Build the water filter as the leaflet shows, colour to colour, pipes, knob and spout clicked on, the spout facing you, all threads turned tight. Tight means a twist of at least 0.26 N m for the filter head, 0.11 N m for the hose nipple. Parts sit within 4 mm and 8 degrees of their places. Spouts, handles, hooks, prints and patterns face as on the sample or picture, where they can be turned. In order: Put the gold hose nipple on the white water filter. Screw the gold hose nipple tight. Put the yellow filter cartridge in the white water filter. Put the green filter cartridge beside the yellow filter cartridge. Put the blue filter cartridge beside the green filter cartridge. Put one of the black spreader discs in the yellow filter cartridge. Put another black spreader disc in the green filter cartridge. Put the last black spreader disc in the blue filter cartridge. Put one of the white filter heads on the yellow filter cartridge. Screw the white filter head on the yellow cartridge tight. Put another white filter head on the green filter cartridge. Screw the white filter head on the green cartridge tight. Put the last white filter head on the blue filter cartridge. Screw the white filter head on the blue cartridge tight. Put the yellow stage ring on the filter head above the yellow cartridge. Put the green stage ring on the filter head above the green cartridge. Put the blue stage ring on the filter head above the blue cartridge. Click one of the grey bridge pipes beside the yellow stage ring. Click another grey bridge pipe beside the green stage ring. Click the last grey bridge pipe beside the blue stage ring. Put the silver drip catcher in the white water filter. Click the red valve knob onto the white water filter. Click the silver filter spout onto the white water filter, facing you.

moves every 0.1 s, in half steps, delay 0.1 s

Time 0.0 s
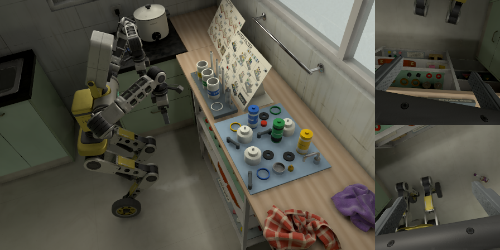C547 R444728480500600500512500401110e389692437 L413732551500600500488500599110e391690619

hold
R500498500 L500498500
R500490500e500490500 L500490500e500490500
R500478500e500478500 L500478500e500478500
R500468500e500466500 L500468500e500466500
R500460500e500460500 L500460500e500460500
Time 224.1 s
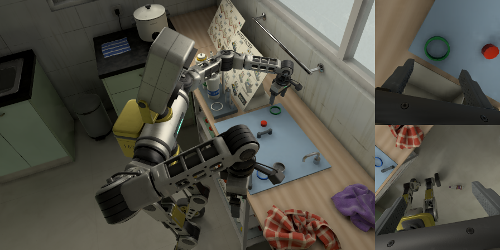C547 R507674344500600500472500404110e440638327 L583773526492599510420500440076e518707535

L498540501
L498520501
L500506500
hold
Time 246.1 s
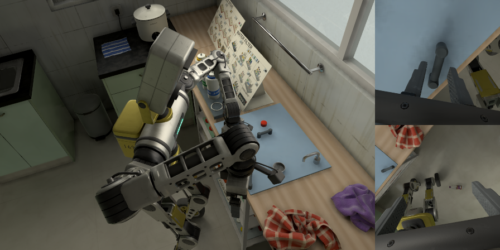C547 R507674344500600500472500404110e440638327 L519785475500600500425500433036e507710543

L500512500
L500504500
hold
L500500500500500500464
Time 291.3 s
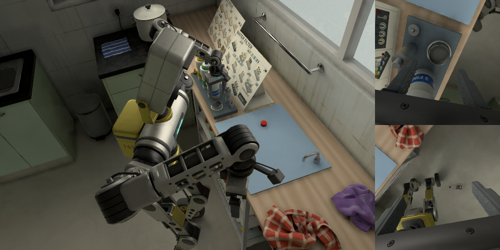C547 R507674344500600500472500404110e440638327 L507754538500600500407500462066e446664550

L576502456498490501500
L584526450500490500500
L586538449500488500484
L585544447499488498500
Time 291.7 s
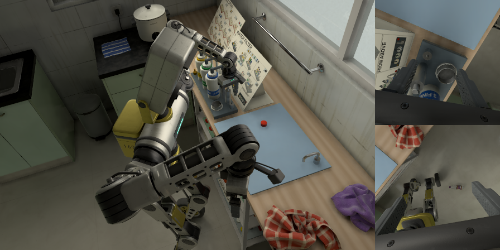C547 R507674344500600500472500404110e440638327 L526757526499600500411499455050e467674556

L585546447499488498500
L585546447500488500500
L586546449502488499500
L584546450501490497500
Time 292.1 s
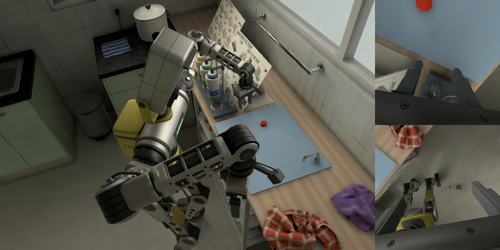C547 R507674344500600500472500404110e440638327 L542765516499600500415499448050e483687556

L580546450499490498500
L569542456500490500500
L557538463502492499500
L539528475501496497500e534524476
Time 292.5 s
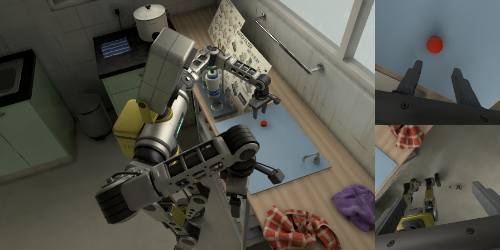C547 R507674344500600500472500404110e440638327 L559776505499600500420499441050e503707547

L521518488499498498500e518508487
L509508495
hold
hold
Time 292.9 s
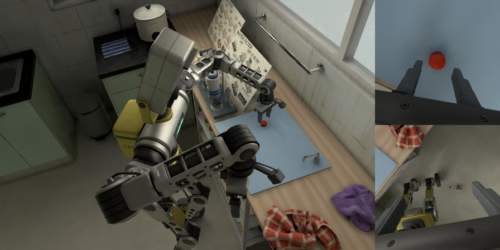C547 R507674344500600500472500404110e440638327 L562779504500600500420500440050e505708545

L500500500
L500502500
L503508501
L503518501
L502532499
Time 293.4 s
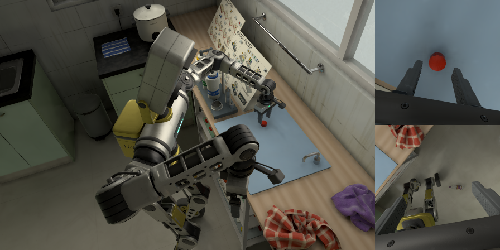C547 R507674344500600500472500404110e440638327 L563780504500600500420500440050e506708545

L502540499
L500536500
L500524500
L500512500
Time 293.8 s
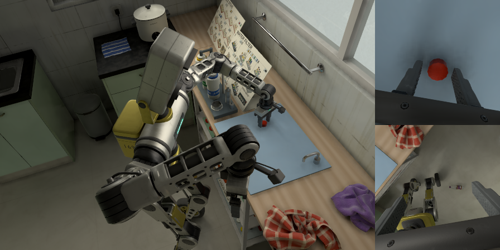C547 R507674344500600500472500404110e440638327 L563787503500600500420500440050e506711543

hold
hold
L500498500500500500460
L500498500500500500460
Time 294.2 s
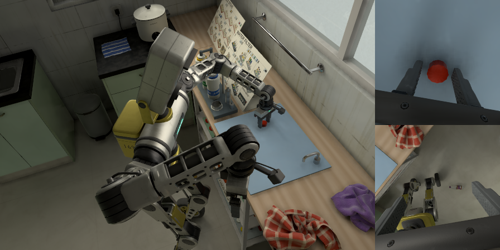C547 R507674344500600500472500404110e440638327 L563788503500600500420500440033e507712543

L500500500500500500467
hold
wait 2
L500488500
L497474502
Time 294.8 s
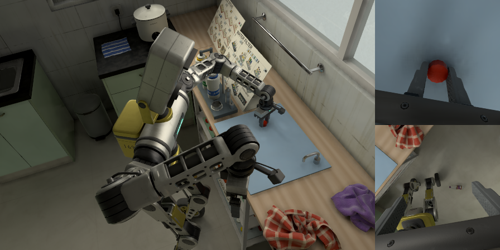C547 R507674344500600500472500404110e440638327 L563788503500600500420500440030e506711543

L485456513500496500500
L472446523500494500500
L455442538500490500500
L439442551500486500500
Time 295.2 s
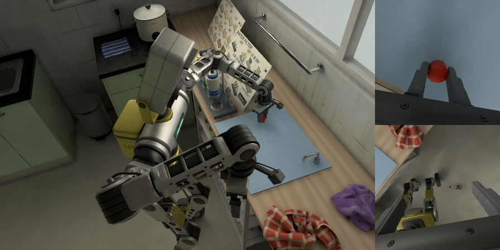C547 R507674344500600500472500404110e440638327 L558778507500600500422500438030e500704549

L428446560500484500500
L423450563499484503500
L421452564499484503500
L421454564500484500500
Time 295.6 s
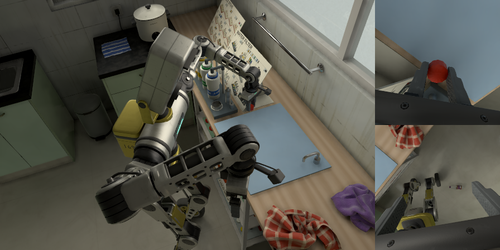C547 R507674344500600500472500404110e440638327 L543767520500600500430500429030e482686556

L426462561500486500500
L436476553501486502500
L452500541501490502500e451468496
L468520528500494500500
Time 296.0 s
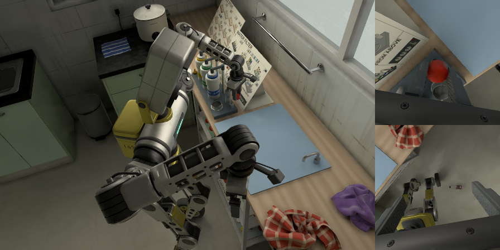C547 R507674344500600500472500404110e440638327 L528760532500600500438500421030e467673556

L483528514
L496526505
L501516502
L500506500
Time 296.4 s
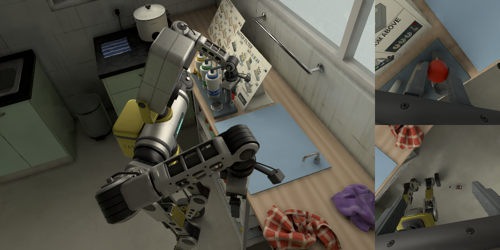C547 R507674344500600500472500404110e440638327 L525765535500600500439500420030e467673556

hold
hold
L500510500
L500520500
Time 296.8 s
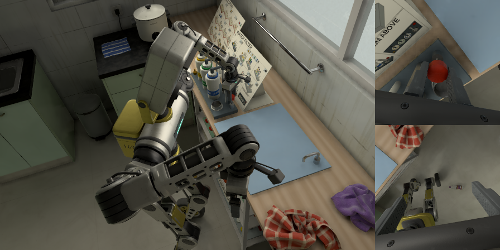C547 R507674344500600500472500404110e440638327 L525766535500600500439500420030e467673556

L500528500
L500532500
L500532500
L500528500
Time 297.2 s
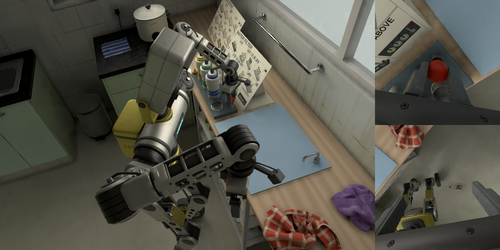C547 R507674344500600500472500404110e440638327 L525771535500600500439500420030e470675556

L500518500
L500510500
hold
L500506500
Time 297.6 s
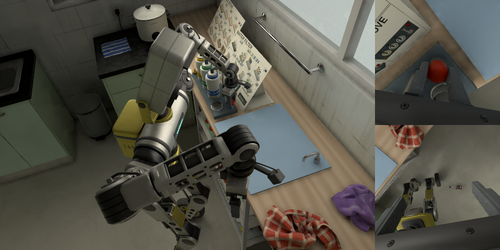C547 R507674344500600500472500404110e440638327 L525775535500600500439500420030e472676557

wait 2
L500516500
L500524500
L498532501
L498538501
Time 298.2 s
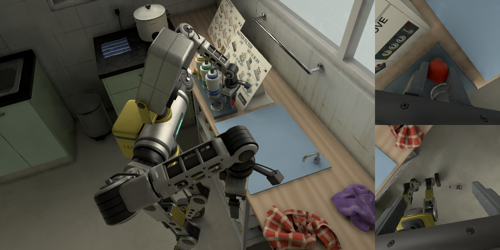C547 R507674343501600501472501404110e440638327 L525775535501600500440501420030e472676557

L500538500
L500536500
L500526500
L500516500
